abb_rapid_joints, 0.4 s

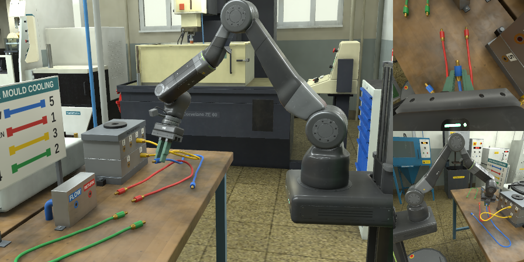R joints 13 46 79 32 50 -89, 612 -93 98, 25 36 -90, 82 -57 0, 16. Torso joints 519. Base. Camera 278 1255 527, 14 -96 -23, -99 -14 -3
MoveAbsJ [13.3,46.0,78.8,32.4,50.1,-88.9], vmax, fine, tool0;
g_MoveTo 16.1;
Set_torso [519.2];
Set_base [0.0,0.0,0.0];

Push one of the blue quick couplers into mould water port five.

MoveAbsJ [12.3,41.2,80.9,29.1,44.1,-68.7], vmax, fine, tool0;
g_MoveTo 0.0;
Set_base [-0.1,0.0,0.0];
